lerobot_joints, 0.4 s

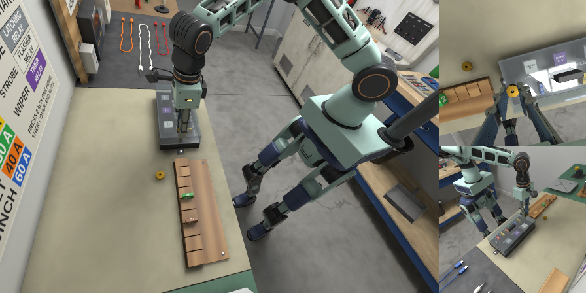R joints 52 62 68 89 -61 72 -144, 565 -116 971, -1 0 -100, -16 -99 1, 22. Torso joints 420. Base. Camera 722 289 1445, -40 -51 -77, -90 38 21
{"j1.pos": 52.4, "j2.pos": 62.5, "j3.pos": 68.1, "j4.pos": 89.4, "j5.pos": -60.5, "j6.pos": 71.6, "j7.pos": -144.1, "grip.pos": 16, "t1.pos": 419.7, "forward.pos": 0.0, "left.pos": 0.0, "turn_left.pos": 0.0}

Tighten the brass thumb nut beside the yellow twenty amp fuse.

{"j1.pos": 51.4, "j2.pos": 60.9, "j3.pos": 65.6, "j4.pos": 89.2, "j5.pos": -58.1, "j6.pos": 69.9, "j7.pos": -123.2, "grip.pos": 0, "t1.pos": 420.5, "forward.pos": -0.1, "left.pos": 0.1, "turn_left.pos": 0.0}
